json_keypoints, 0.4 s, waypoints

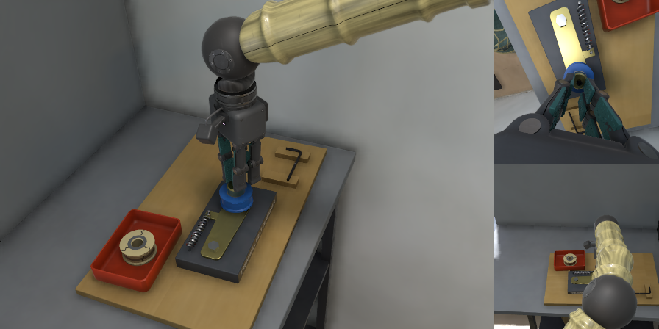R 771 201 113, 0 0 -100, 93 37 0, 19. Camera 142 322 660, 75 -16 -64, -24 -97 -5
{"arm": {"points": [770.6, 201.2, 232.6, 752.3, 194.1, 112.6, 788.8, 208.5, 112.6]}}

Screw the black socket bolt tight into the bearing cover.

{"arm": {"points": [772.3, 203.2, 232.5, 755.7, 192.5, 112.5, 788.7, 213.9, 112.5]}}
